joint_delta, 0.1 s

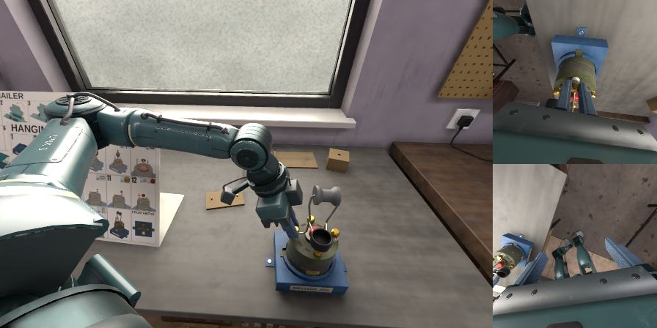R joints 108 65 -84 123 -71 105 -98, 351 -262 284, 1 0 -100, -37 -93 0, 110. L joints 86 58 -91 127 85 -62 0, 387 122 143, 15 -40 -90, 93 36 -1, 14. Torso joints 436. Base. Camera 101 48 527, 66 44 -61, 55 -83 0

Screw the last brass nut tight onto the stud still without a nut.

R501499501499501501501500 L508477498412649470160486 B500500500
